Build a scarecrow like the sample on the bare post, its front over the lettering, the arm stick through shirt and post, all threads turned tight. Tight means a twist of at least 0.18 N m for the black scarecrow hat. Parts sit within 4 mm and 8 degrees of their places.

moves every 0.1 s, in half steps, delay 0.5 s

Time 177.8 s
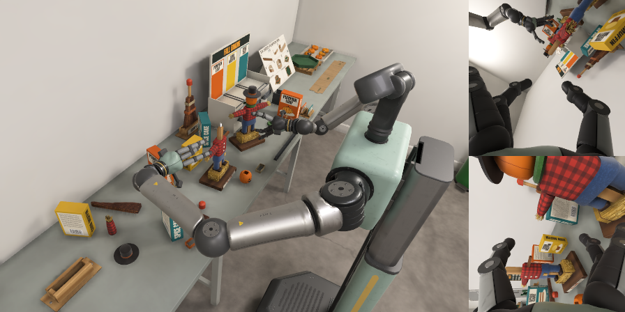C540 R543721591408522531533588535103t500438645i523603629m500559647r477601630e675661576 L465690490551510586424552539049t500534645i523397629m500467646r477398629e494674378

R551540604511502452500t500508500
R535542604510504453500t500500501i500499501m500493500r500501499
R525546610505508453500t500508501i500496503m500481498r500499501
R512554609500514452500t500499500i500500499m500501500r500501499
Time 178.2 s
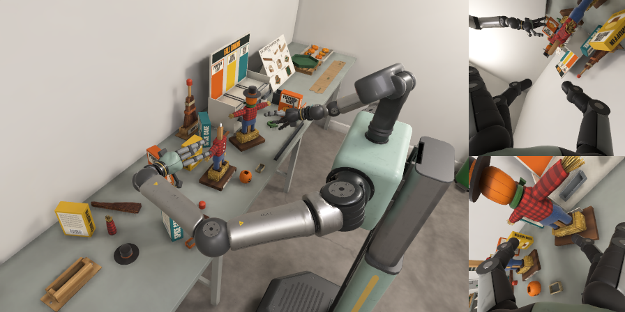C540 R562727610418547532557563553084t500445645i523603629m500547647r477601630e686653569 L464690490551510586424552539049t500534645i523397629m500467646r477398629e493674379

R500560608496518449500t500504499i500501499m500505500r500502498
R491558588492522451500t500503499m500509500
R486554564490524455500t500502499m500505500e337542537
R488538535490520467500t500501500m500502500r500503497
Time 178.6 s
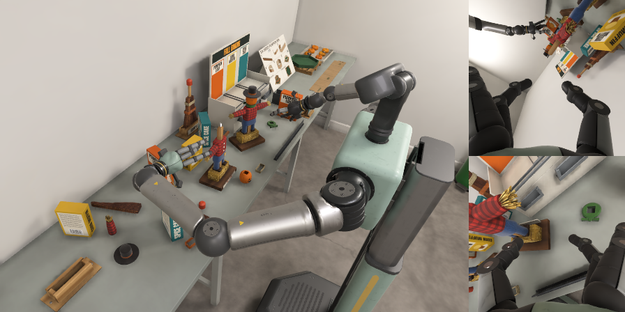C540 R573736634438569538575536556074t500450645i523602629m500542647r477601631e677657575 L464690491551510586424552539049t500534645i523397629m500467646r477398629e493674379

R491512512497510483500
hold
hold
hold
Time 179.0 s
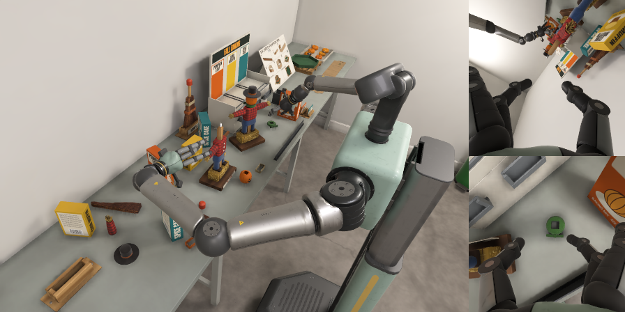C540 R573749655471587540589509544071t500454645i523603629m500543646r477600631e649668584 L464690491551510586424552539049t500534645i523397629m500467646r477398629e493674378

R499500498
hold
hold
hold
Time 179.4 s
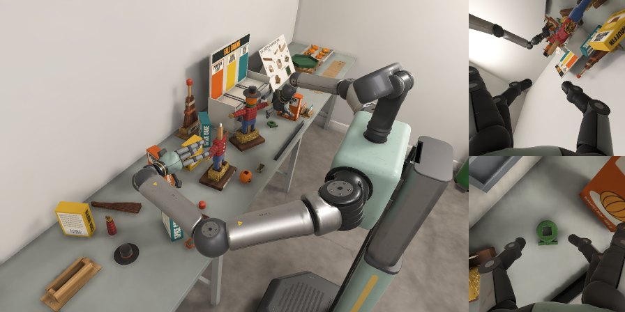C540 R572753659484591539593500538072t500454645i523603629m500544646r477601631e640669585 L464690490551510586424552539049t500534645i523397629m500467646r477398629e494674378

hold
hold
R501496497
hold
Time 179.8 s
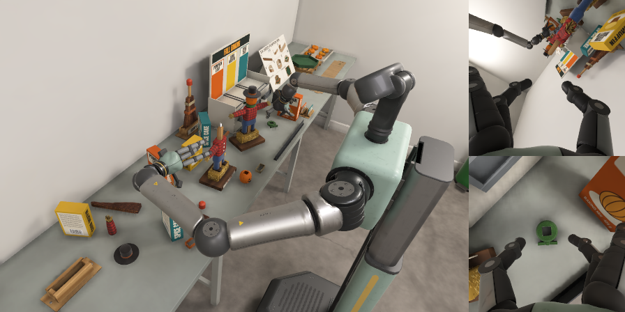C540 R572753659484591539593500538072t500454645i523603629m500544646r477600631e640669585 L464690491551510586424552539049t500534645i523397629m500467646r477398629e494674378

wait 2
R501514497
R498534501
R496546505
R496548509
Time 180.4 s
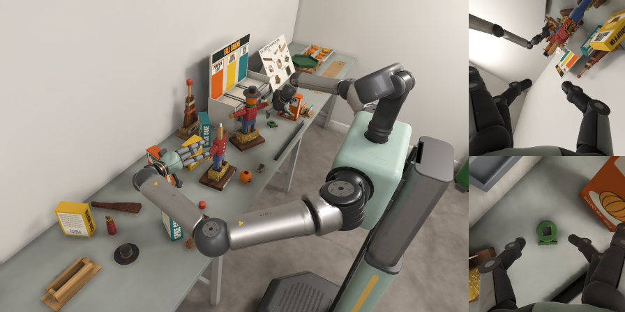C540 R572753659484591539593500538072t500454645i523603629m500544646r477600631e640669585 L464690491551510586424552539049t500534645i523397629m500467646r477398629e494674378

R497548511
R498540508
R499522503
R500504500
hold
